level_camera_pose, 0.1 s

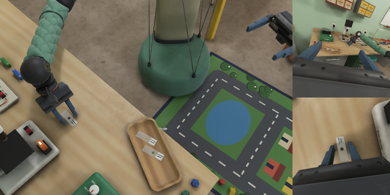R -275 829 414, 32 89 -33, -71 0 -70, 39. L 351 558 529, -89 7 -45, -45 -3 89, 110. Camera 845, 1 86 51, 100 -1 0
R431707354532589467429500430039 L588639382411507455455497589110

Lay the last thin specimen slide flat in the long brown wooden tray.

R431708354532589467429500430021
